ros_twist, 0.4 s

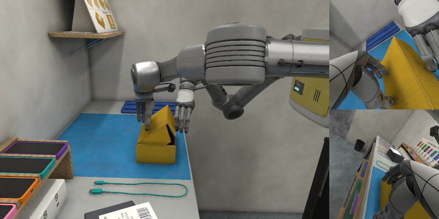R 505 -103 939, 2 20 -98, 24 95 19, 80, tips 11 3 134, 25 99 135, 7 99 135, -11 99 131. L 655 -63 967, 0 0 -100, -16 99 0, 53, tips 13 -16 134, 25 -86 136, 6 -86 135, -12 -86 132. Base. Camera 591 745 1316, 0 -94 -34, -100 -1 3

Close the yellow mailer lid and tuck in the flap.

right_twist: {linear: {x: 0.021, y: 0.000, z: -0.019}, angular: {x: 0.01, y: -0.07, z: -0.01}}
right_gripper: {position: 0.080}
right_thumb: {thumb_x: 0.000, thumb_y: 0.000, thumb_z: 0.000}
right_index: {index_x: 0.000, index_y: 0.000, index_z: 0.000}
right_middle: {middle_x: 0.000, middle_y: 0.000, middle_z: 0.000}
right_ring: {ring_x: -0.002, ring_y: 0.003, ring_z: 0.000}
left_twist: {linear: {x: 0.000, y: 0.000, z: 0.000}, angular: {x: 0.00, y: 0.00, z: 0.00}}
left_gripper: {position: 0.054}
left_thumb: {thumb_x: 0.000, thumb_y: 0.000, thumb_z: 0.000}
left_index: {index_x: 0.001, index_y: 0.000, index_z: -0.003}
left_middle: {middle_x: 0.000, middle_y: 0.000, middle_z: 0.000}
left_ring: {ring_x: 0.000, ring_y: 0.000, ring_z: 0.000}
cmd_vel: {linear: {x: 0.000, y: 0.000}, angular: {z: 0.000}}
